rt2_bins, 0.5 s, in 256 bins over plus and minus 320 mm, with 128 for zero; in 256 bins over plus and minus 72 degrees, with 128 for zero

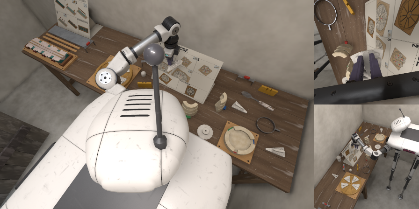R 661 196 272, -1 1 -100, 99 14 -1, 15. Base. Camera 111 -97 965, 36 29 -89, 50 -86 -7

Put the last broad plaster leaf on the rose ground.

0 128 128 128 128 128 128 255 136 165 128
